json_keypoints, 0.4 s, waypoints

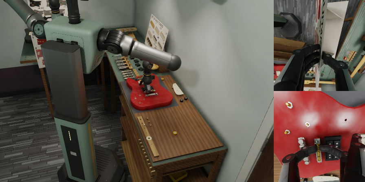R 352 -354 70, 3 0 -100, 81 58 3, 4, tips 0 -14 128, 23 92 138, 0 8 130, -23 90 139. L 434 413 401, 5 5 -100, 72 69 8, 0, tips 0 9 144, 23 -6 146, 0 -6 146, -23 -6 146. Base. Camera -1059 -747 1122, 77 26 -59, 33 -94 2
{"right": {"points": [348.2, -353.7, 190.2, 342.3, -360.5, 69.9, 361.6, -346.7, 70.5], "thumb": [0.0, -13.9, 128.5], "index": [23.0, 91.6, 138.3], "middle": [0.0, 7.5, 130.1], "ring": [-23.0, 90.2, 139.2]}, "left": {"points": [427.2, 407.0, 520.9, 440.9, 420.1, 402.0, 426.6, 406.2, 400.5], "thumb": [0.0, 9.0, 143.7], "index": [23.0, -6.3, 145.7], "middle": [0.0, -6.2, 145.6], "ring": [-23.0, -5.9, 145.5]}, "base": [0.0, 0.0, 0.000]}

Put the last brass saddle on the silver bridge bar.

{"right": {"points": [348.1, -353.9, 190.1, 335.6, -365.3, 69.6, 368.1, -342.2, 70.7], "thumb": [0.0, -19.9, 128.5], "index": [23.0, 96.7, 134.2], "middle": [0.0, 17.4, 130.0], "ring": [-23.0, 94.4, 135.8]}, "left": {"points": [426.8, 406.8, 521.8, 440.9, 420.0, 402.9, 426.5, 406.1, 401.4], "thumb": [0.0, -12.7, 130.9], "index": [23.0, 7.0, 138.7], "middle": [0.0, 6.9, 138.7], "ring": [-23.0, 9.0, 137.6]}, "base": [-0.1, 0.0, 0.000]}
